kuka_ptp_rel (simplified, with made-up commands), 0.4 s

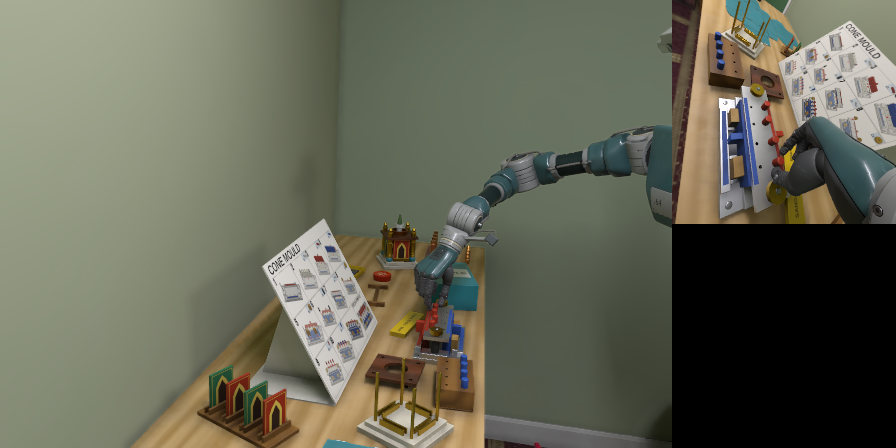R joints 68 46 -90 95 -121 41 -157, 577 -95 84, -1 0 -100, 81 59 0, 11, tips 15 28 124, 15 65 126, 7 43 74, -10 41 66, -21 39 60. Torso joints 761. Base. Camera 877 1297 617, -4 -97 -24, -100 3 3

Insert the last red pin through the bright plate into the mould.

PTP_REL {A1 1.19, A2 0.34, A3 0.41, A4 1.30, A5 0.69, A6 1.49, A7 0.34}
GRIP(12.4)
